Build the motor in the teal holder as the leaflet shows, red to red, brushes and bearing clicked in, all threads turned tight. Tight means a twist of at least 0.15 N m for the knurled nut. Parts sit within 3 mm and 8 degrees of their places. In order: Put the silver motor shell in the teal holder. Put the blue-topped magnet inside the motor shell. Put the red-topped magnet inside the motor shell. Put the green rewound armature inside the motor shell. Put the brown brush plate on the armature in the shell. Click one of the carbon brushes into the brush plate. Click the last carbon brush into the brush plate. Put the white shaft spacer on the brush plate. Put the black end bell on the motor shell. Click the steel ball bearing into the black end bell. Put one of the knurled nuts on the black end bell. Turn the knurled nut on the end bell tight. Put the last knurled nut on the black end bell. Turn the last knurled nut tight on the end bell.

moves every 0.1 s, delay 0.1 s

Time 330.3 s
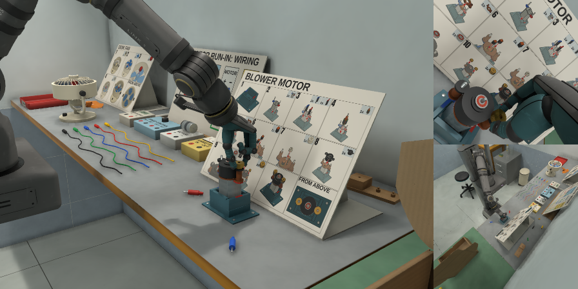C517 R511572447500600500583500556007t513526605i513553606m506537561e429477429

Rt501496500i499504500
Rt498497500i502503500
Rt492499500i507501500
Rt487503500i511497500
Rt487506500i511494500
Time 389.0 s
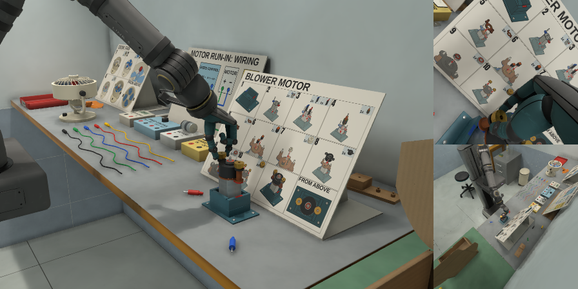C517 R502571460502600500582499557009t512524605i513554606m505538558e421475438

Rt500497499i501504499
Rt494499500i506502500
Rt488503500i511498500
Rt487506500i512495500
Rt492507500i507493500
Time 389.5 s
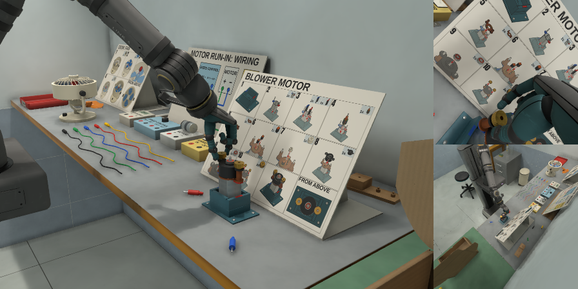C517 R502571460502600500582499557012t505522605i521556605m505538558e421475438

Rt500508500i501492499
Rt506510499i496490498
Rt508510498i494490497
Rt509506499i496494498
Ri496495498
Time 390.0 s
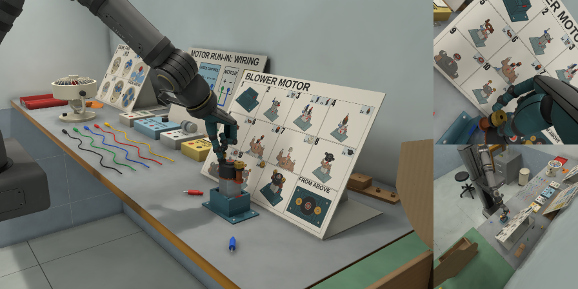C517 R502571460502600500582499557000t501529605i523547605m505538558e421475438

Rt509506499i496495498
Rt509507498i495495497
Rt510508498
Rt510508497i496494497
Rt510509497i496493497
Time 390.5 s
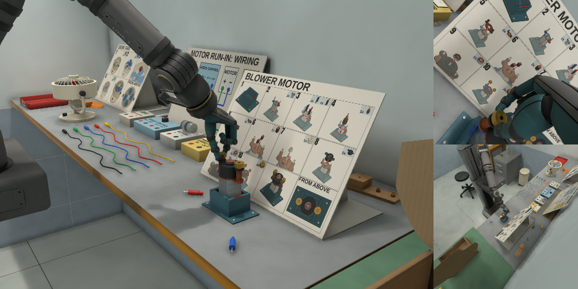C517 R502571460502600500582499557006t507526605i518551605m505538558e421475438

Ri497493498
Rt507511497
Rt503499500i499502500
Rt502496500i499505500
Rt501496500i499505500
